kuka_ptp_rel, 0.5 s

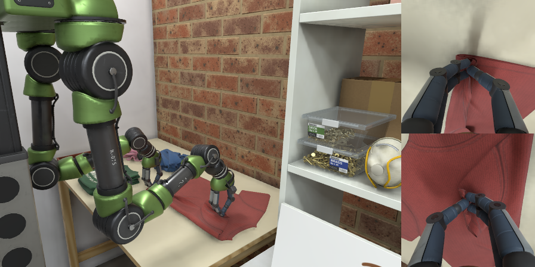R joints -8 -2 113 -12 -73 -162, 503 -182 29, -1 0 -100, -98 18 1, 0, tips 0 -7 145, 12 4 147, -12 4 147. L joints -13 -14 124 -14 -72 -159, 424 166 27, 0 0 -100, 99 14 0, 0, tips 0 6 144, 12 -5 147, -12 -4 147. Torso joints 603. Base. Camera -162 -878 587, 61 75 -27, 77 -63 0

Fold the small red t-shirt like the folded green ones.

R: PTP_REL {A1 0.04, A2 0.42, A3 -0.42, A4 -0.07, A5 0.29, A6 -0.12}
L: PTP_REL {A1 0.46, A2 0.23, A3 -0.09, A4 0.51, A5 0.24, A6 -0.78}
